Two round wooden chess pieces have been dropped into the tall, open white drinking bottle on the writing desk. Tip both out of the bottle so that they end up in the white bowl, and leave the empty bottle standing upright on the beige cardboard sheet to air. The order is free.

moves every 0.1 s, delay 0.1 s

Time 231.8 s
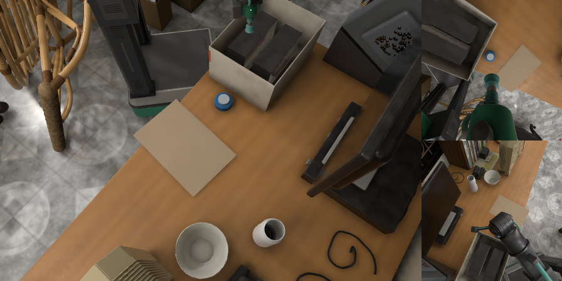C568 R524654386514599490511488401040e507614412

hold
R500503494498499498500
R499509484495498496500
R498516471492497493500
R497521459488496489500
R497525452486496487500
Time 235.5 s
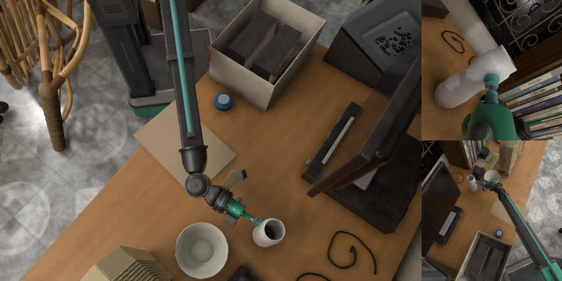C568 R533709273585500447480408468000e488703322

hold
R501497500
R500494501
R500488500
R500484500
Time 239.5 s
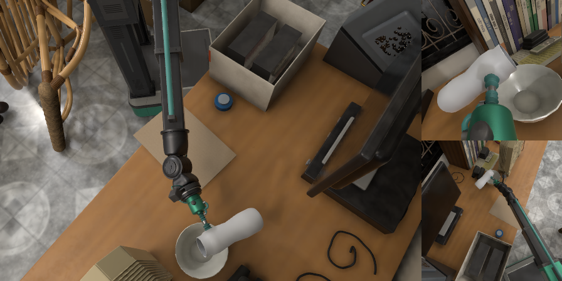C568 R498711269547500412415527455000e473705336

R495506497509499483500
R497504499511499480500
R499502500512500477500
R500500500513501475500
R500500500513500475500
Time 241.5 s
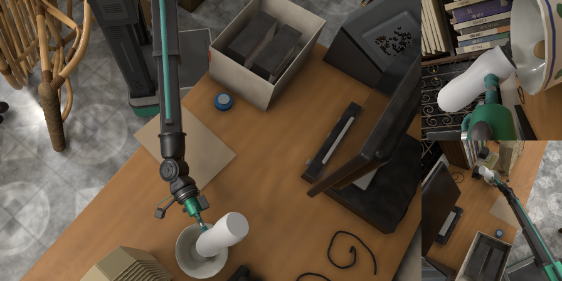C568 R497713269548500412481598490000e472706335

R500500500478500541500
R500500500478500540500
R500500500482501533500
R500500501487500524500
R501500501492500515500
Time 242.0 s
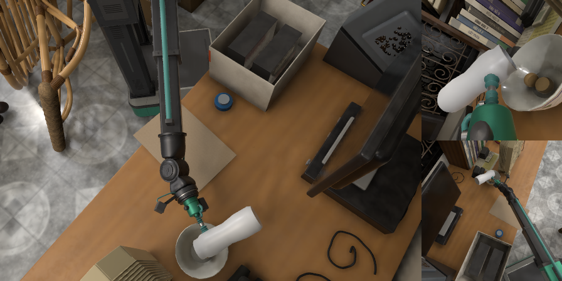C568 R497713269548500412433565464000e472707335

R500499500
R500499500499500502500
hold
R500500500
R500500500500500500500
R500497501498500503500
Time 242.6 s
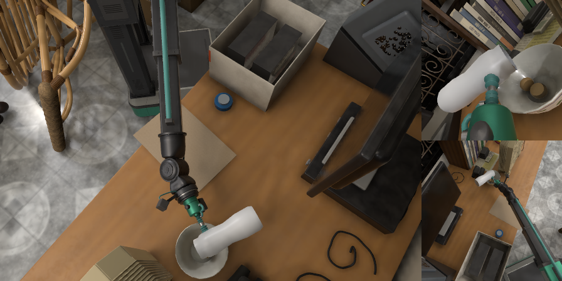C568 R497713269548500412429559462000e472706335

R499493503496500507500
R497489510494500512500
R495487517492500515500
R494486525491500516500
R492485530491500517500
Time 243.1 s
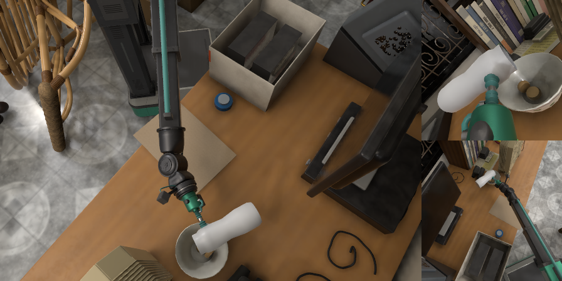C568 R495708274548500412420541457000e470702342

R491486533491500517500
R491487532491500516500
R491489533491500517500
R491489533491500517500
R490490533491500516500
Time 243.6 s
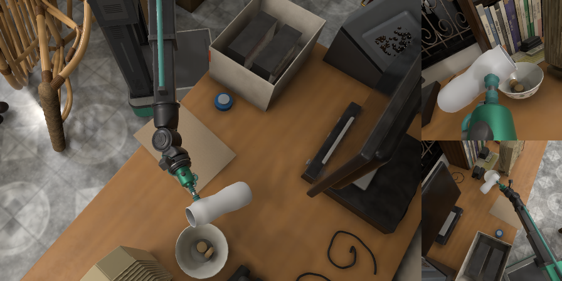C568 R491702291548500412412507453000e466695359

R491491532491500516500
R491493533491500517500
R491494533491500517500
R491496532491500516500
R491497533491500516500
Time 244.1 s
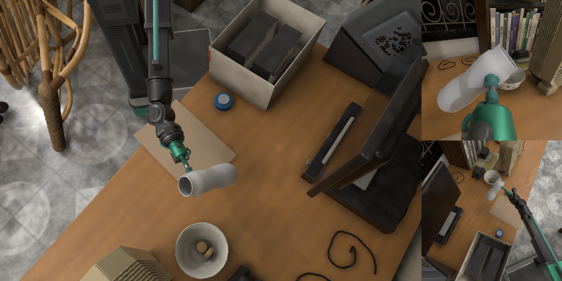C568 R485697308547500412415472454000e461692376

R491499533492500517500
R491500532492500517500
R491501532491500517500
R491502533491500517500
R491502533491500516500
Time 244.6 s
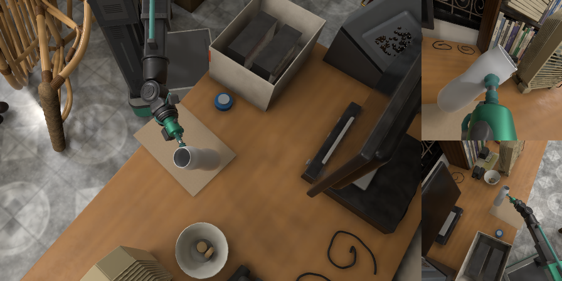C568 R480697325547500412429441462000e457691394

R491503531491500516500
R491504530491500517500
R492505530491500517500
R492508530492500516500
R493512527493500514500
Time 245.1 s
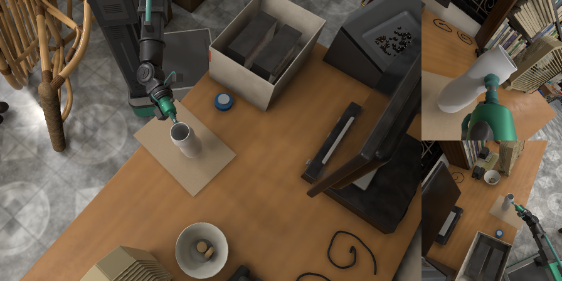C568 R475700343547500412453416474000e453693410

R495516519495500509500
R497517509
R499514503
R500508500
hold
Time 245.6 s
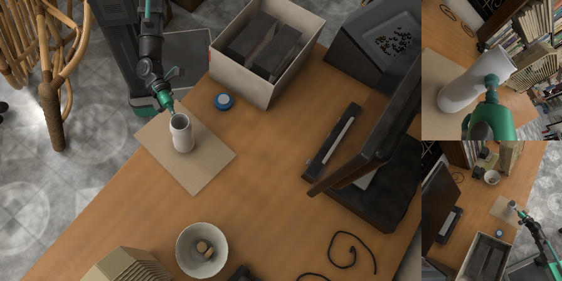C568 R474707349547500412460411478000e452699414

R500501500
hold
hold
R500500500500500500530
hold
hold
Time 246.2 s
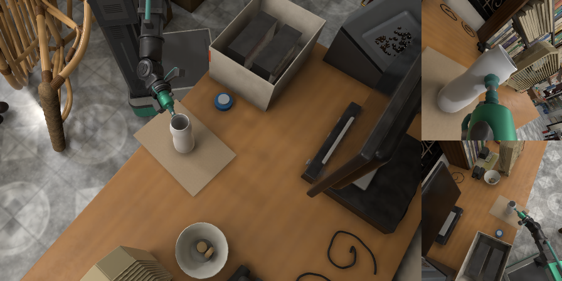C568 R474707349547500412460411478000e452699414

hold
hold
hold
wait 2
R498500504
R495500510
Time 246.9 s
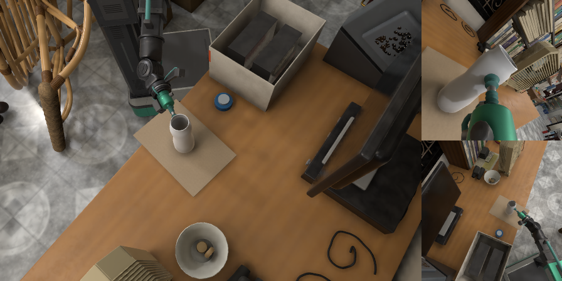C568 R473708349547500412460411478040e451699415

R492499515504499503500
R491497518510499507500
R490496519514499509500
R491495518515499510500
R491493516515499511500
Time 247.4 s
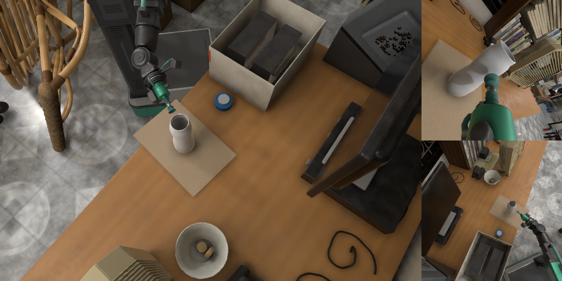C568 R469706357548517414469412465040e448689423

R492491515515499511500
R493490514515499511500
R493488513516499511500
R493486512516500511500
R494482511517500511500
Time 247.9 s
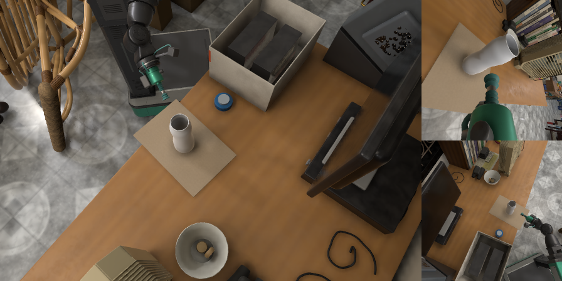C568 R465701365543549424487420441040e447671426

R495481509516500511500
R495483507513501509500
R497488504509501505500
R499494502505500502500
hold
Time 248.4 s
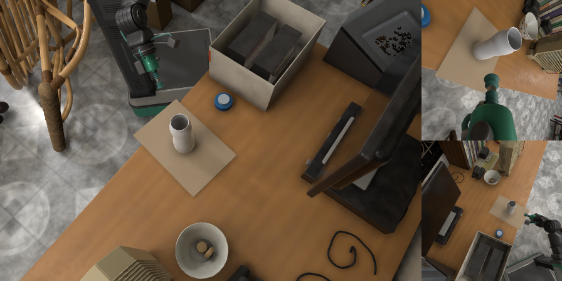C568 R463692368534571438497435424040e449658423

hold
hold
hold
hold
hold
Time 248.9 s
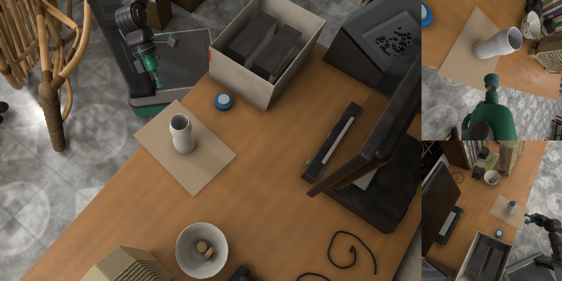C568 R463693368534571438497435424040e449658423

hold
hold
hold
hold
hold
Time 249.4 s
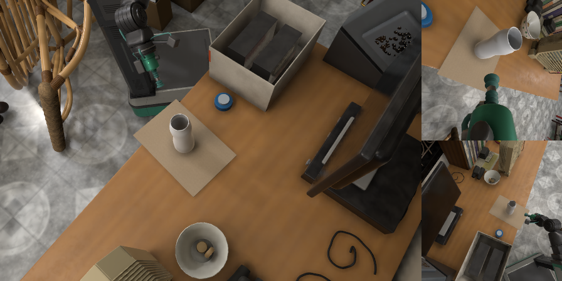C568 R463693368534571438497435424040e449658423

done
